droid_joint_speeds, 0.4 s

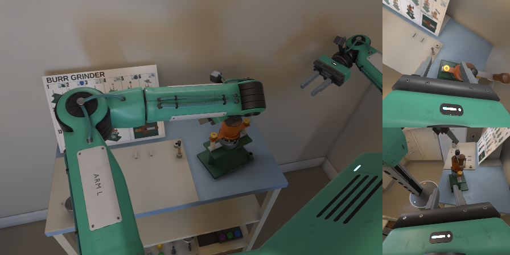R joints 92 48 -83 54 -31 106 -90, 664 -345 303, -30 83 -48, 94 34 0, 36. L joints 108 14 -96 102 69 -98 -69, 611 4 277, 59 23 -78, 41 -91 5, 72. Torso joints 587. Base. Camera 26 197 841, 69 -15 -71, -18 -98 3

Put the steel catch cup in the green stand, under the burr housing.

[0.00, 0.00, 0.00, 0.00, 0.00, 0.00, 0.00, 0.67, -0.05, 0.62, -0.22, 0.71, -0.41, 0.09, 0.02, 0.34, 0.000, 0.000, 0.000, 0.000]
